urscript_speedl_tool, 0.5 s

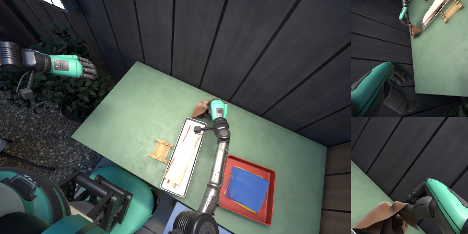R 208 683 394, -1 81 59, 5 -59 81, 0, tips 16 42 125, 24 50 126, 3 48 126, -12 47 122, -27 49 109. L -345 531 429, -1 87 49, -100 0 -2, 52, tips 15 -13 125, 21 -80 125, 4 -81 125, -12 -81 122, -27 -82 109. Base. Camera 1560, 5 90 43, 100 -5 0

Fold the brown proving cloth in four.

speedl(in_tool([0.050, 0.100, -0.122, 0.16, 0.00, -0.02]), a=5) # right
rq_move(255) # right
set_thumb([0.000, 0.000, 0.000]) # right
set_index([0.000, 0.000, 0.000]) # right
set_middle([0.000, 0.000, 0.000]) # right
set_ring([0.000, 0.000, 0.000]) # right
set_little([0.000, 0.000, 0.000]) # right
speedl(in_tool([0.000, 0.000, 0.000, 0.00, 0.00, 0.00]), a=5) # left
rq_move(116) # left
set_thumb([0.000, 0.000, 0.000]) # left
set_index([0.000, 0.000, 0.000]) # left
set_middle([0.000, 0.000, 0.000]) # left
set_ring([0.000, 0.000, 0.000]) # left
set_little([0.000, 0.000, 0.000]) # left
set_base([0.000, 0.000, 0.000])
